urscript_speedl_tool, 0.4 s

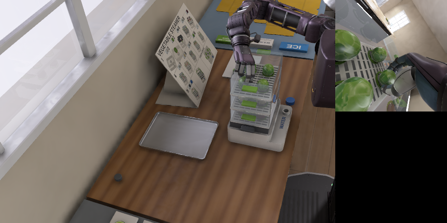R 159 799 988, -22 90 -36, 24 -31 -92, 33, tips 13 17 104, 20 63 105, 5 63 105, -9 35 47, -18 35 43. Base. Camera 1057, -9 67 73, 99 13 0

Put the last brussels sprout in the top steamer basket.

speedl(in_tool([0.000, 0.000, 0.000, 0.00, 0.00, 0.00]), a=5)
rq_move(136)
set_thumb([-0.002, -0.040, 0.008])
set_index([0.002, 0.022, 0.002])
set_middle([0.000, 0.024, 0.005])
set_ring([0.000, 0.000, 0.000])
set_little([0.000, 0.000, 0.000])
set_base([0.000, 0.000, 0.000])
